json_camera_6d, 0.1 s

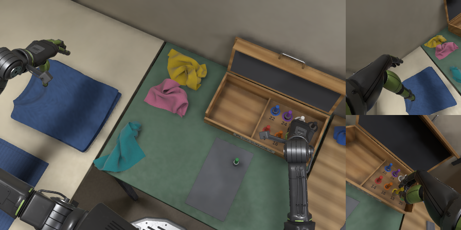R 393 77 1447, 5 35 94, 42 -86 30, 2, tips 15 39 123, 24 60 126, 6 52 124, -10 43 57, -22 41 52. L -352 -144 1293, 5 35 94, -45 85 -29, 96, tips 15 12 123, 21 -106 124, 4 -106 125, -13 -107 122, -28 -104 102. Base. Camera 2371, -4 -35 -94
{"right": {"position": [0.393, 0.077, 1.447], "rotation": [-0.905, -0.383, 0.185, 0.423, -0.857, 0.295], "gripper": 0.002, "thumb": [0.015, 0.039, 0.123], "index": [0.024, 0.060, 0.126], "middle": [0.006, 0.052, 0.124], "ring": [-0.010, 0.043, 0.057], "little": [-0.022, 0.041, 0.052]}, "left": {"position": [-0.352, -0.144, 1.293], "rotation": [0.894, 0.404, -0.194, -0.446, 0.846, -0.294], "gripper": 0.096, "thumb": [0.015, 0.012, 0.123], "index": [0.021, -0.106, 0.124], "middle": [0.004, -0.106, 0.125], "ring": [-0.013, -0.107, 0.122], "little": [-0.028, -0.104, 0.102]}, "base": [0.000, 0.000, 0.000]}

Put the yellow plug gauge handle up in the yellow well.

{"right": {"position": [0.411, 0.073, 1.467], "rotation": [-0.899, -0.394, 0.190, 0.435, -0.853, 0.289], "gripper": 0.000, "thumb": [0.016, 0.046, 0.121], "index": [0.022, 0.049, 0.122], "middle": [0.007, 0.054, 0.125], "ring": [-0.010, 0.043, 0.057], "little": [-0.021, 0.041, 0.052]}, "left": {"position": [-0.352, -0.144, 1.293], "rotation": [0.894, 0.404, -0.195, -0.446, 0.845, -0.294], "gripper": 0.096, "thumb": [0.015, 0.012, 0.123], "index": [0.021, -0.106, 0.124], "middle": [0.004, -0.106, 0.125], "ring": [-0.013, -0.107, 0.122], "little": [-0.028, -0.104, 0.102]}, "base": [0.000, 0.000, 0.000]}
